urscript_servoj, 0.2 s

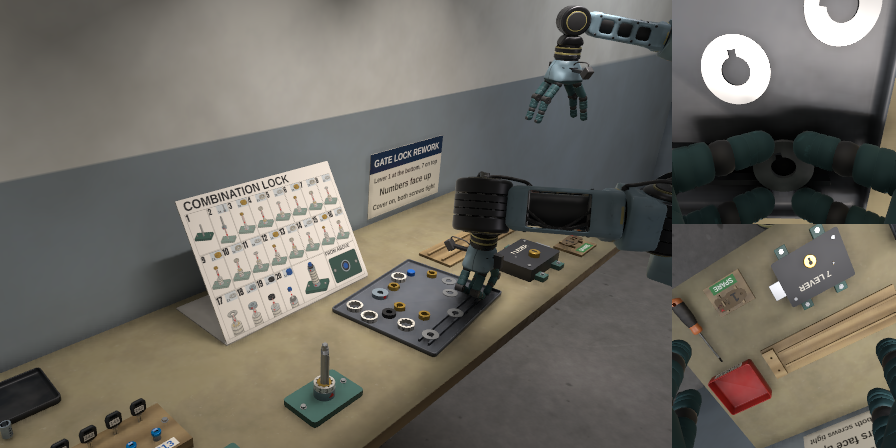R joints 146 32 -125 81 134 -99 -26, 471 -199 379, 0 0 -100, 45 90 0, 112, tips 19 -66 131, 19 66 131, -19 66 131, -19 -66 131. L joints 90 38 -112 105 -95 69 -14, 436 130 3, -1 0 -100, 13 -99 0, 9, tips 18 12 109, 19 -13 109, -19 -13 108, -19 12 108. Torso joints 654. Base. Camera -143 1153 660, 66 -64 -39, -69 -72 2
servoj([2.5460, 0.5672, -2.1782, 1.4175, 2.3322, -1.7232, -0.4546]) # right
rq_move(0) # right
set_thumb([0.019, -0.066, 0.131]) # right
set_index([0.019, 0.066, 0.131]) # right
set_middle([-0.019, 0.066, 0.131]) # right
set_ring([-0.019, -0.066, 0.131]) # right
servoj([1.5786, 0.6554, -1.9486, 1.8273, -1.6607, 1.2113, -0.2503]) # left
rq_move(235) # left
set_thumb([0.018, 0.012, 0.109]) # left
set_index([0.019, -0.013, 0.109]) # left
set_middle([-0.019, -0.013, 0.108]) # left
set_ring([-0.019, 0.012, 0.108]) # left
set_torso([0.654])
set_base([0.000, 0.000, 0.0000])

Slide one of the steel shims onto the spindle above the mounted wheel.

servoj([2.5453, 0.5660, -2.1781, 1.4155, 2.3324, -1.7239, -0.4552]) # right
servoj([1.5756, 0.6549, -1.9507, 1.8263, -1.6641, 1.2080, -0.2492]) # left
rq_move(255) # left
set_thumb([0.019, 0.009, 0.106]) # left
set_index([0.019, -0.008, 0.105]) # left
set_middle([-0.019, -0.008, 0.105]) # left
set_ring([-0.019, 0.007, 0.105]) # left
